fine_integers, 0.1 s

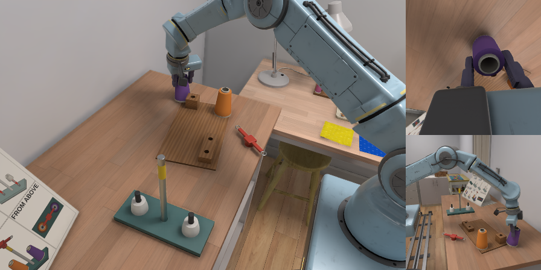R 690 -293 73, 14 -14 -98, -63 -77 2, 45. Camera 279 464 587, 28 -70 -65, -91 -41 6
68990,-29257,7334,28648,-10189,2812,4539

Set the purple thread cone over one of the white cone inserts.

69370,-29406,10997,28608,-10172,2901,4088
